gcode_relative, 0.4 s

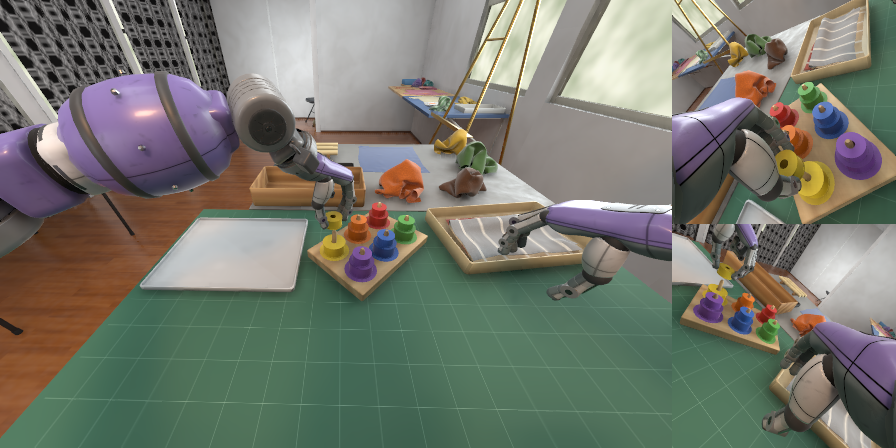R 433 -275 122, 16 7 -98, 92 36 18, 60, tips 15 9 125, 21 84 125, 4 84 125, -13 85 122. L 574 4 109, 0 0 -100, -70 72 0, 28, tips 15 -24 125, 24 -66 125, 6 -67 125, -10 -43 56. Base. Head 0 37. Camera 220 0 360, 80 0 -60, 0 -100 0

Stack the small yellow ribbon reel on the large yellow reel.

T2 G91 G1 X-1.2 Y-3.0 Z-2.8 A0.0 B0.0 C0.0 S13.6
